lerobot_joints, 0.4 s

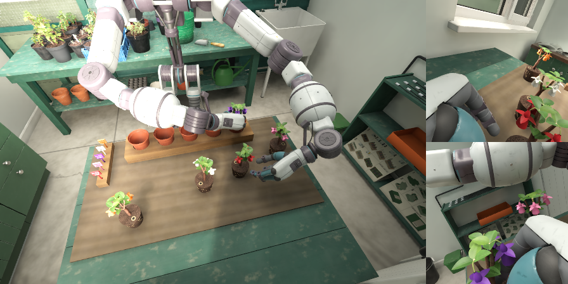R joints 75 6 -86 76 120 -52 -6, 487 347 122, -73 23 -64, 30 95 0, 0, tips 22 42 153, 25 69 155, 9 54 90. L joints 63 49 -54 50 128 -77 -29, 733 411 102, -38 -66 -64, -87 49 1, 22, tips 21 -28 153, 22 -87 155, 9 -54 93. Torso joints 559. Base. Camera 1141 252 733, -64 -2 -76, -1 100 -1
{"right_j1.pos": 74.9, "right_j2.pos": 5.5, "right_j3.pos": -86.1, "right_j4.pos": 75.8, "right_j5.pos": 120.3, "right_j6.pos": -51.9, "right_j7.pos": -6.5, "right_grip.pos": 0, "right_thumb_x.pos": 21.6, "right_thumb_y.pos": 42.4, "right_thumb_z.pos": 152.8, "right_index_x.pos": 25.0, "right_index_y.pos": 69.1, "right_index_z.pos": 154.9, "right_middle_x.pos": 8.8, "right_middle_y.pos": 53.9, "right_middle_z.pos": 90.3, "left_j1.pos": 63.4, "left_j2.pos": 49.5, "left_j3.pos": -54.4, "left_j4.pos": 49.9, "left_j5.pos": 128.3, "left_j6.pos": -77.0, "left_j7.pos": -29.3, "left_grip.pos": 18, "left_thumb_x.pos": 21.3, "left_thumb_y.pos": -28.4, "left_thumb_z.pos": 153.2, "left_index_x.pos": 22.4, "left_index_y.pos": -87.1, "left_index_z.pos": 154.8, "left_middle_x.pos": 8.8, "left_middle_y.pos": -54.5, "left_middle_z.pos": 92.8, "t1.pos": 558.7, "forward.pos": 0.0, "left.pos": 0.0, "turn_left.pos": 0.0}

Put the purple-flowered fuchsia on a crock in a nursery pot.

{"right_j1.pos": 74.9, "right_j2.pos": 5.5, "right_j3.pos": -86.1, "right_j4.pos": 75.9, "right_j5.pos": 120.3, "right_j6.pos": -51.9, "right_j7.pos": -6.5, "right_grip.pos": 0, "right_thumb_x.pos": 22.5, "right_thumb_y.pos": 50.7, "right_thumb_z.pos": 150.4, "right_index_x.pos": 26.2, "right_index_y.pos": 60.7, "right_index_z.pos": 151.8, "right_middle_x.pos": 8.8, "right_middle_y.pos": 53.8, "right_middle_z.pos": 84.1, "left_j1.pos": 63.4, "left_j2.pos": 49.5, "left_j3.pos": -54.4, "left_j4.pos": 50.0, "left_j5.pos": 128.3, "left_j6.pos": -77.0, "left_j7.pos": -29.3, "left_grip.pos": 19, "left_thumb_x.pos": 21.3, "left_thumb_y.pos": -28.5, "left_thumb_z.pos": 153.2, "left_index_x.pos": 22.3, "left_index_y.pos": -86.9, "left_index_z.pos": 154.9, "left_middle_x.pos": 8.8, "left_middle_y.pos": -54.9, "left_middle_z.pos": 92.6, "t1.pos": 558.7, "forward.pos": 0.0, "left.pos": 0.0, "turn_left.pos": 0.0}
